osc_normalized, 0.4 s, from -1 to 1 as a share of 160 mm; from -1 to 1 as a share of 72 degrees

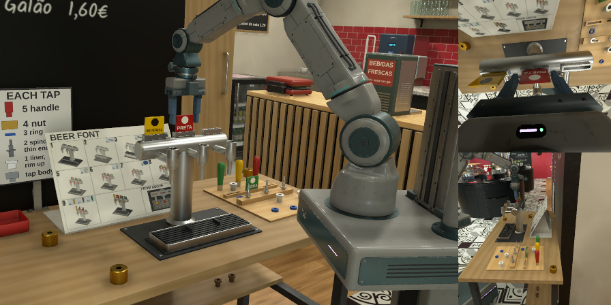R 447 -408 330, 0 0 -100, -87 -50 0, 69. Base. Camera 531 971 581, -15 -96 -24, -99 14 6

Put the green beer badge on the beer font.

[0.001, 0.000, 0.077, 0.000, 0.000, 0.000, -0.25, 0.000, 0.000, 0.000]
